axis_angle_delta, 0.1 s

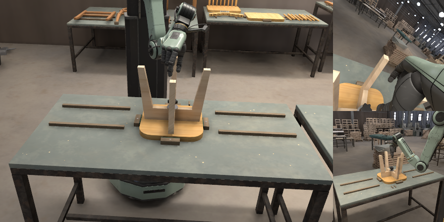R 553 47 265, 13 -7 -99, 81 -56 15, 42, tips 19 14 148, 20 98 150, 8 52 89, -13 48 79. Base. Camera 1761 -193 753, -86 15 -49, 16 99 2

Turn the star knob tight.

position: 0.0 0.1 2.8; rotation: -0.63 -0.78 0.00 1.8; gripper: 4.3; thumb: 0.0 0.0 0.0; index: 0.0 0.0 0.0; middle: 0.0 0.0 0.0; ring: 0.0 0.0 0.0
base: 0.0 0.0 0.0
